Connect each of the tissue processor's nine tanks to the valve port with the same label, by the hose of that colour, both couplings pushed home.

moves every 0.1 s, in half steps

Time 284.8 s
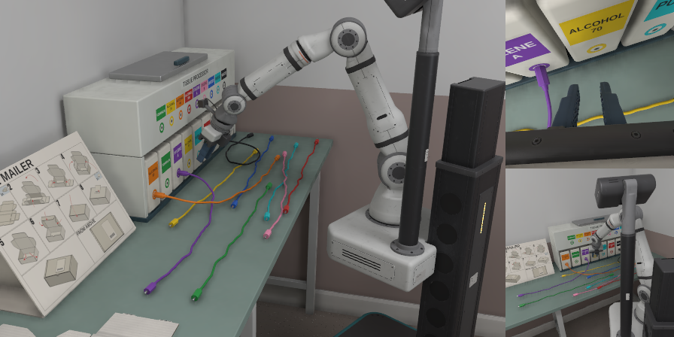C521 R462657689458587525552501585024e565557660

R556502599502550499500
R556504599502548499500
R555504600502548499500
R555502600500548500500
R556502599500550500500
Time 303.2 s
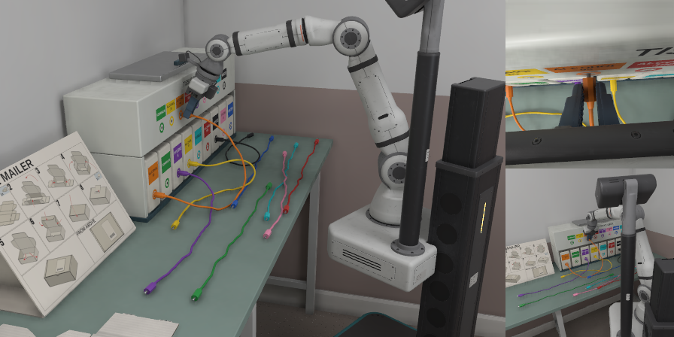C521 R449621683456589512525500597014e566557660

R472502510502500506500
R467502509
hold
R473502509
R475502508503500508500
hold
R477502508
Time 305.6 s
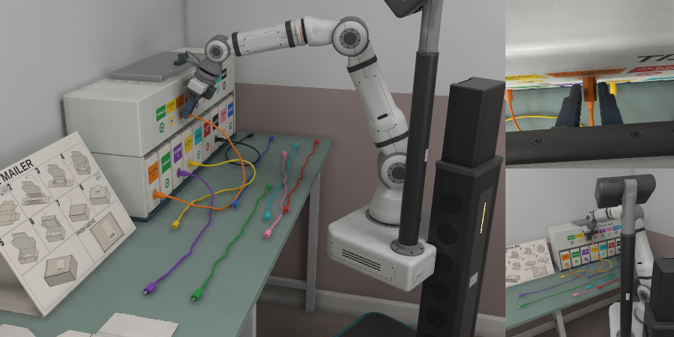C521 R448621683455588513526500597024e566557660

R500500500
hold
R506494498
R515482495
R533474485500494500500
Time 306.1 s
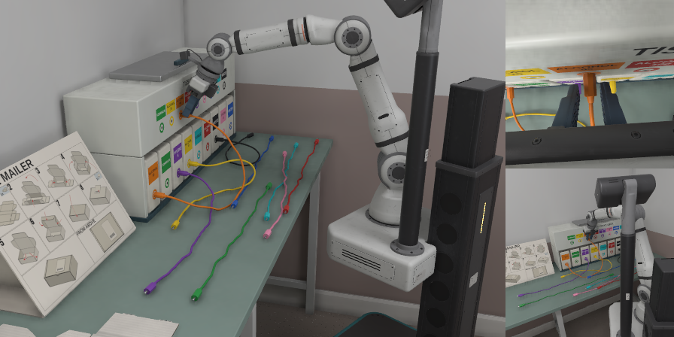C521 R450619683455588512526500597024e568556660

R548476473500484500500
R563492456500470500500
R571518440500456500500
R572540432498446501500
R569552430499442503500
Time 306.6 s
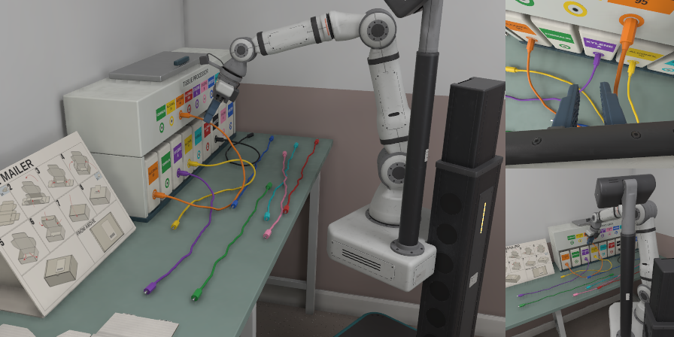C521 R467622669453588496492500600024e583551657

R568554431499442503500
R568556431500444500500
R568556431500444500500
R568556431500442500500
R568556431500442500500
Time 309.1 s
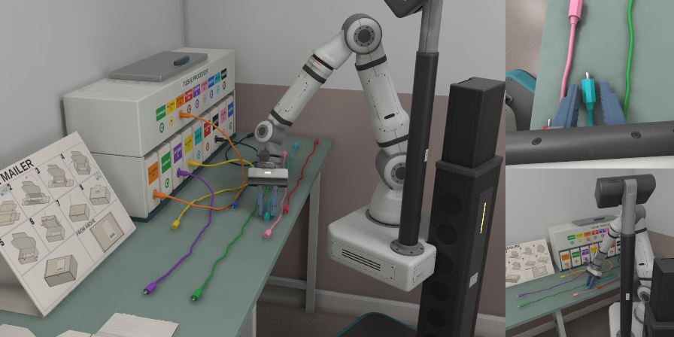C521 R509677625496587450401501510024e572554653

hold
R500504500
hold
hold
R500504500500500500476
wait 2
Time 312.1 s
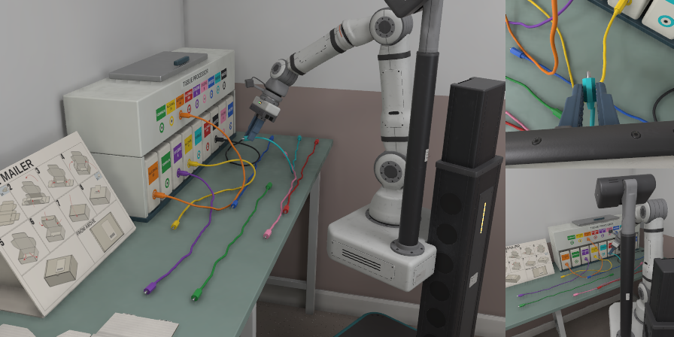C521 R496643695453586481464501593014e593550662

R434534579500548500500
R424556555500546500500
R417572536501544502500
R416572526501544502500
R420564520501540502500
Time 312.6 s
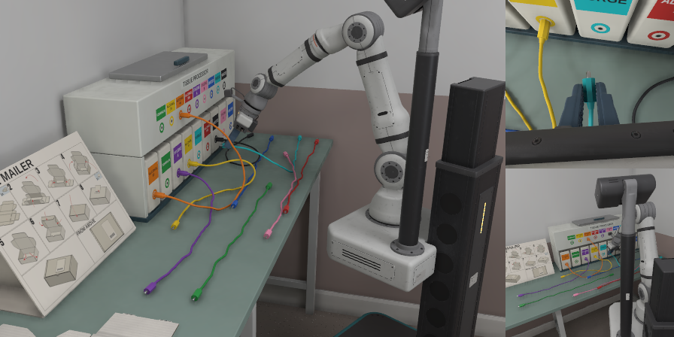C521 R476657712449586504509501600014e574555671

R427550516500534500500
R445534512502522499500
R461522509502512499500
R478512503
R492504501501502502500
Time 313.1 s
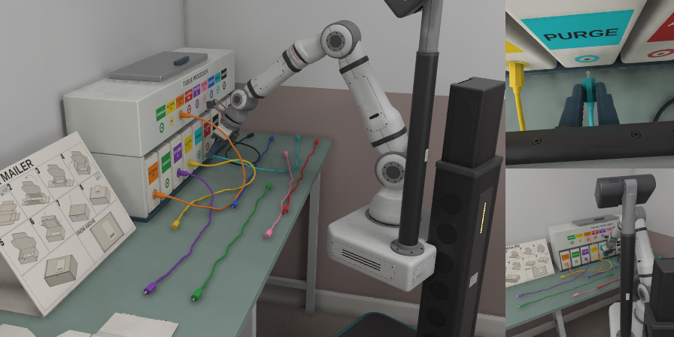C521 R464665716451586513526500596014e562561674

hold
hold
hold
hold
R494500502
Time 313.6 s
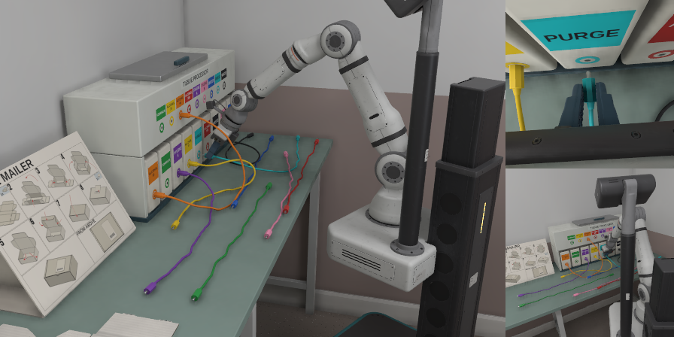C521 R463665716450586514527500596014e562561674

R489500504
R491500503
R496500501
R498498501
R496500501
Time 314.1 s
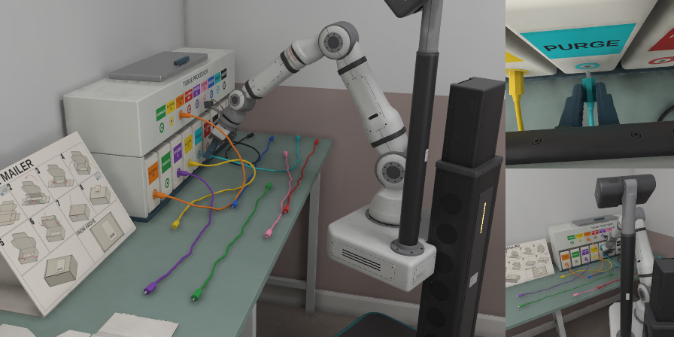C521 R462665716450586514527500596014e560562675

R496500501
R496500499
hold
R498500501
R498500501
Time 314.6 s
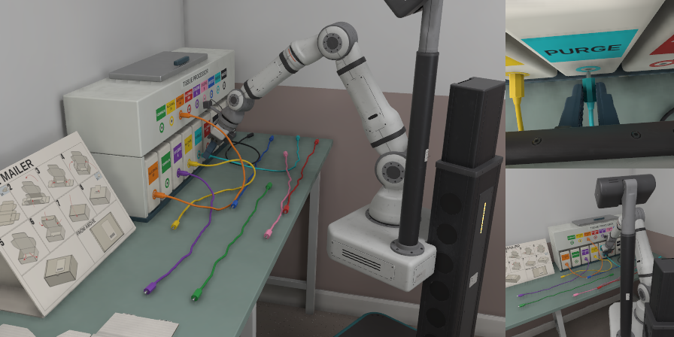C521 R461665716450586514527500596014e560562675

R496500501
R492498503
R489498504
R485500505
R481500506
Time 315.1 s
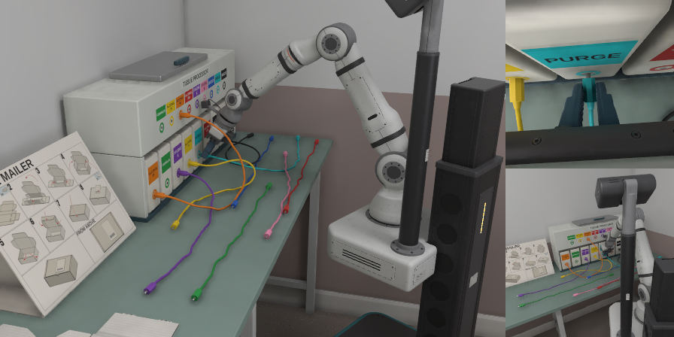C521 R460665717451586513526500596014e559563675

R477500508
R471500508
R467502509
R463502510
hold
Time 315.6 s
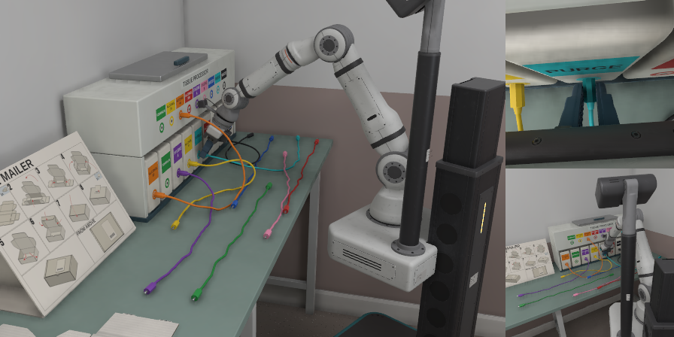C521 R458665717453587513527500596014e557564676

R472502510503500508500
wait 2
R483502506
R496502501
R500502500
R502500499
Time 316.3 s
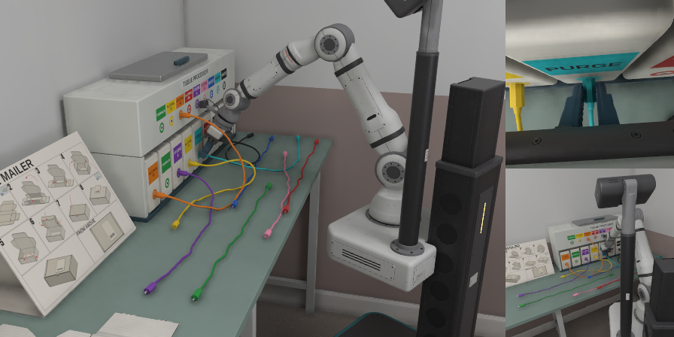C521 R458665717450586514527500596014e558563676

R502500499500500500500
hold
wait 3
R502500499500500500510
hold
hold
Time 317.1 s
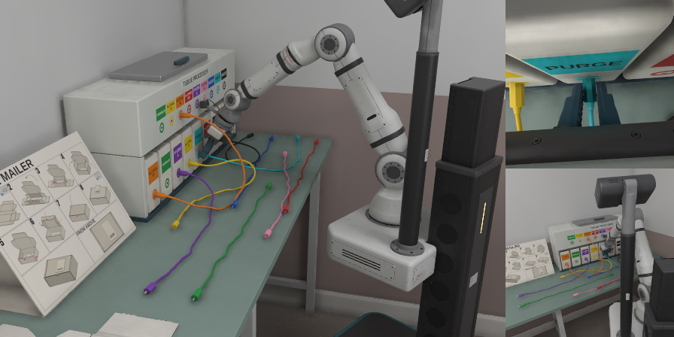C521 R458665717450586514527500596016e558563675

hold
R504494499
R512484498
R527472499500504500500
R544464504500512500500
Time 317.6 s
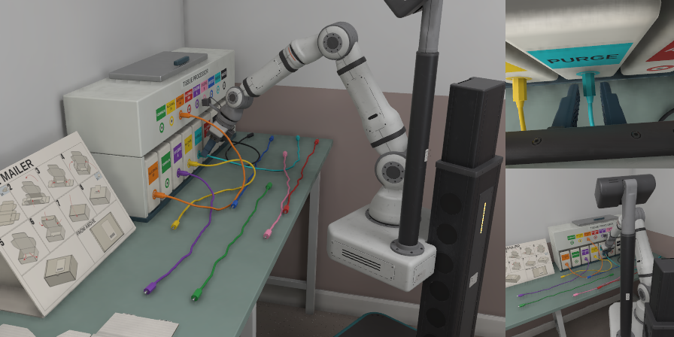C521 R460664717450586514527500596024e561561674

R563466517500524500500
R580476532499538498500
R591488545499548498500
R592496554499552498500
R591502558500552500500
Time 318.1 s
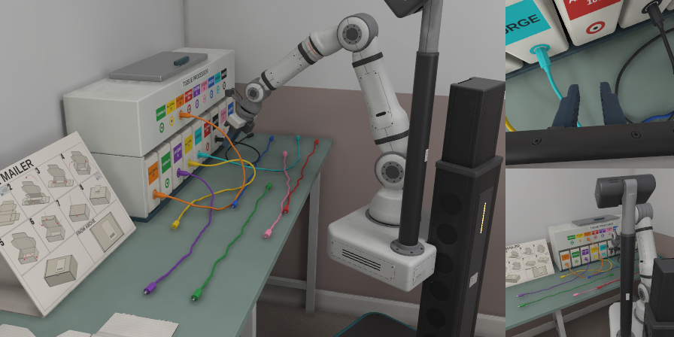C521 R481657725458586529557501582024e574555670

R591504558500552500500
R593504557499554498500
R593504557499554498500
R591504558499554498500
R591504558499552498500
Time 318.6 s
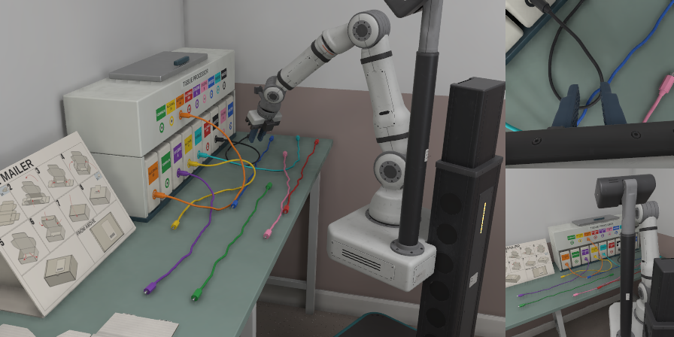C521 R504658740475586544588501548024e581553670

R591506558499552498500
R591508556500552500500
R585512554500550500500
R573522549500546500500
R551532538499536498500
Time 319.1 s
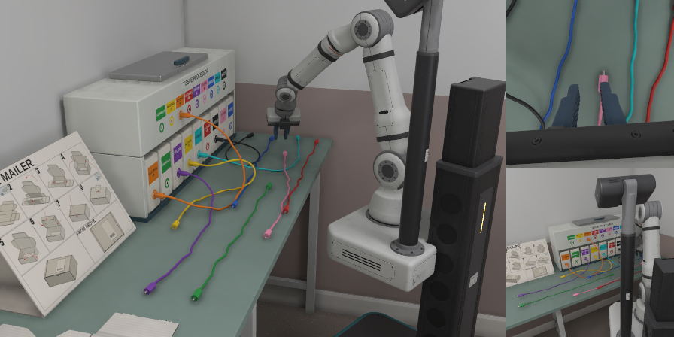C521 R526661753496587549600501506024e583553674

R523536524501524497500
R506528511502512499500
R499516503
R500504500500502500500
hold
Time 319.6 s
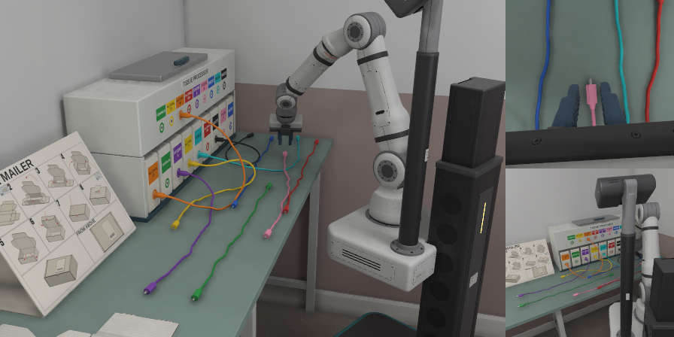C521 R529667757503587550600500494024e579555678

hold
R501518496
R499536492
R499546492
R499540496
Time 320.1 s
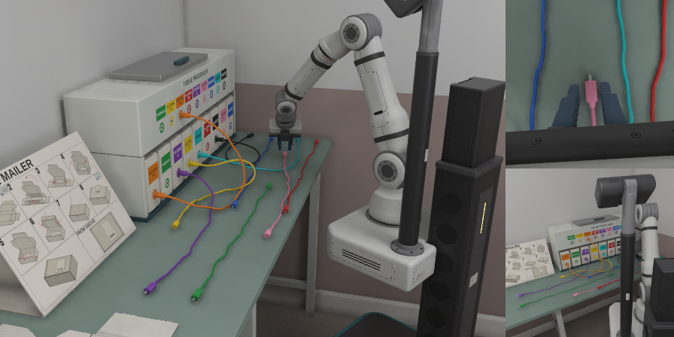C521 R529673755503587550600500494024e576557680

R499532498
R500522500
hold
R500502500
hold
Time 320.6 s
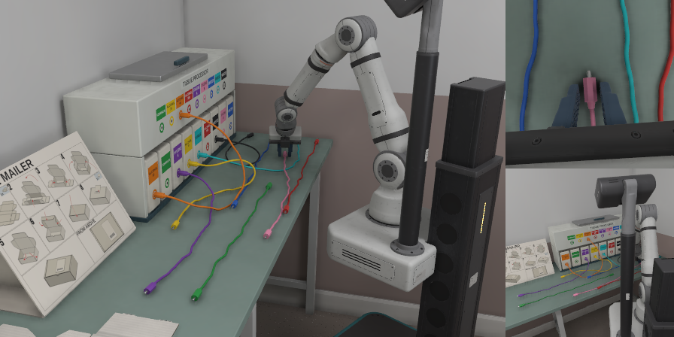C521 R529678755503587550600500494024e574558683

hold
R500500500500500500476
hold
hold
hold
hold
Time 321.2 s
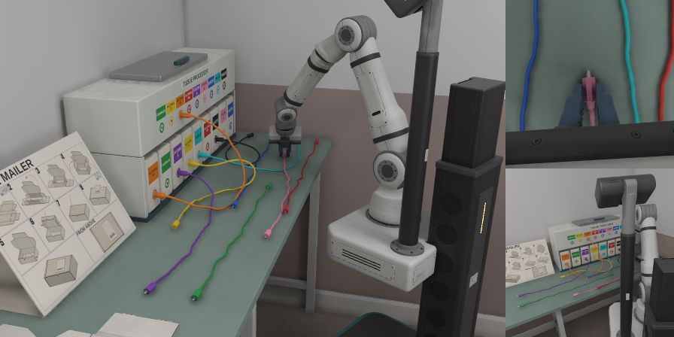C521 R529678755503587550600500494014e574558683

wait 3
R500484500500496500500
R500466500500492500500
R497446503500480500500
R491438510500466500500
R479438524500454500500
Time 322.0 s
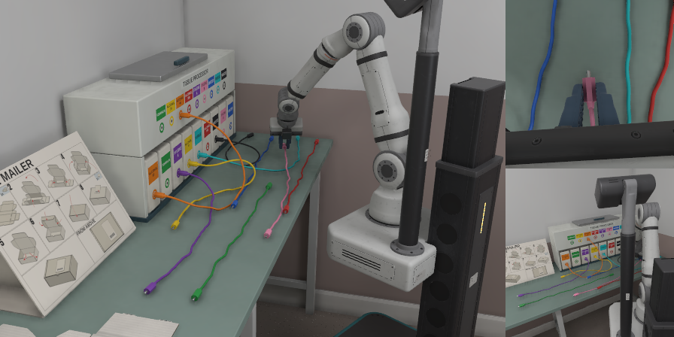C521 R528670756498587550600500504014e580555678

R463446535500448500500
R448460547499446498500
R441474551500444500500
R434488549502444499500
R429496545503442501500
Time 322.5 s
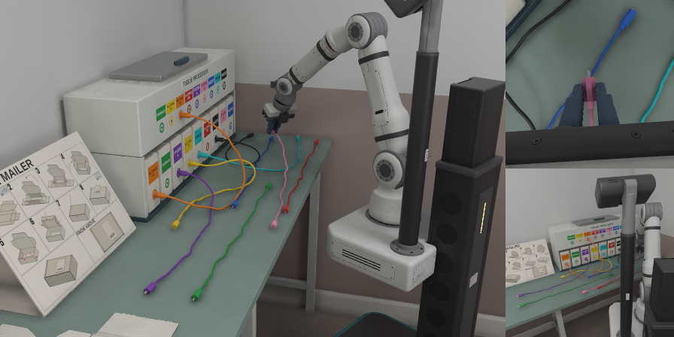C521 R515660768474587542586500552014e580556683

R421504535501442502500
R419510529501442502500
R418516525501442502500
R419516523501442502500
R425516521500448500500
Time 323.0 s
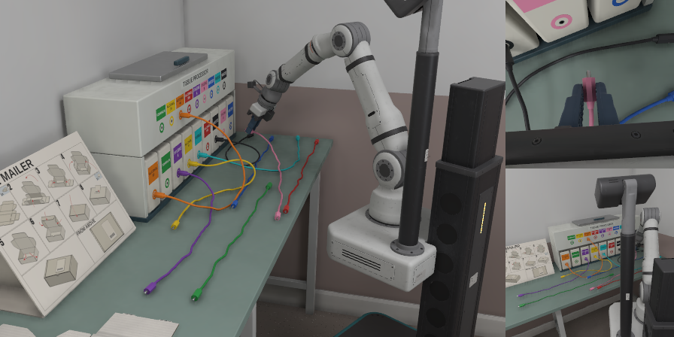C521 R495663776456586525550501587014e571565697

R432512517502454499500
R445510512503468501500
R459506510501480502500
R477502506
hold
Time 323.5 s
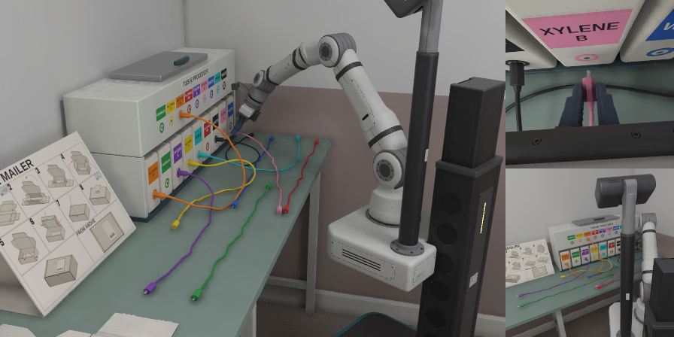C521 R482665779451586513527500596014e563574705

hold
hold
R494500502
R488500502
R486502503
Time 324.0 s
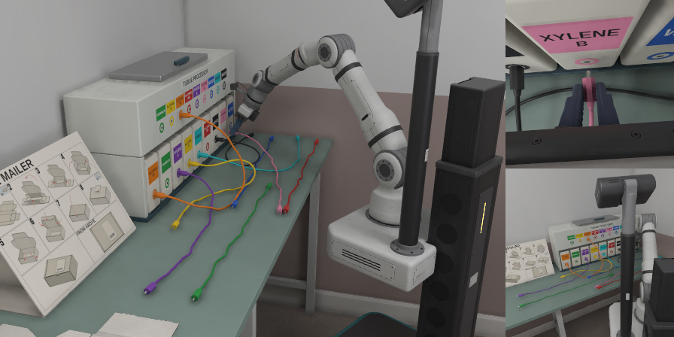C521 R481665779451586513527500596014e563574705

R489502504
R489500504500498500500
R486498503
R484498503
R485498505
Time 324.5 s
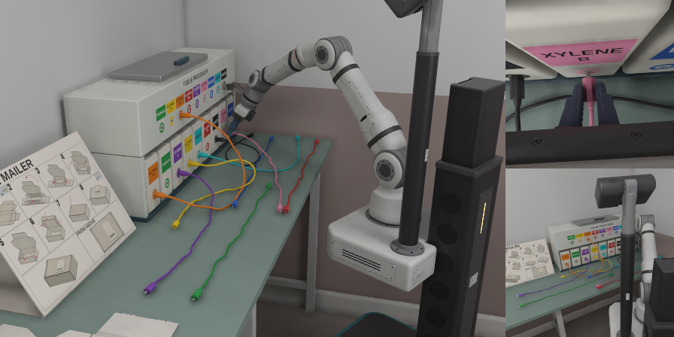C521 R478665780452587513526500597014e561576707

R481498506
R475500508
R472500510504502505500
R467500509
hold
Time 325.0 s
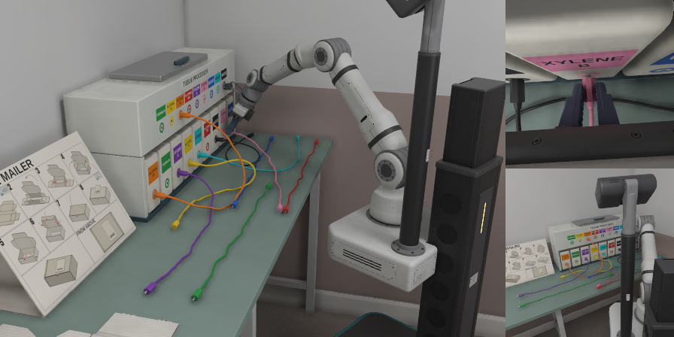C521 R477665780453587512526500597014e559578707

hold
R475500508
hold
R477500508
R487500504502500506500
R496500501
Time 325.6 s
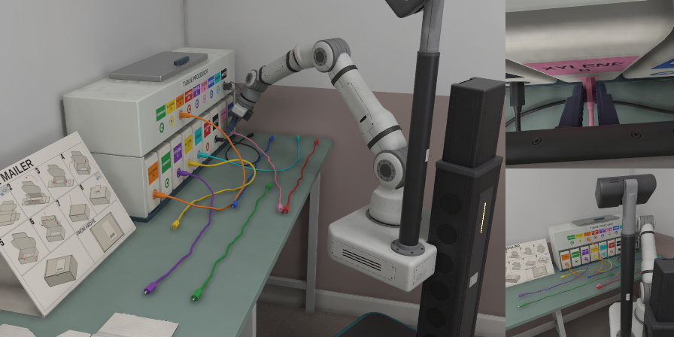C521 R476665781452587512526500597014e559578707

R500500500
R502498499
hold
R503498501
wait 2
R503498501500500500510
hold
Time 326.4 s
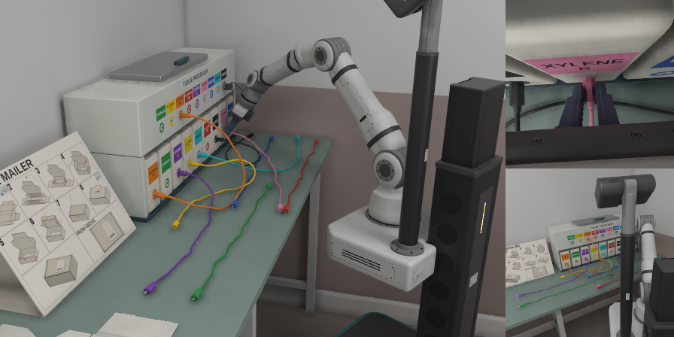C521 R476665781451586513526500597014e560577707

hold
hold
R501500497
hold
R506494498
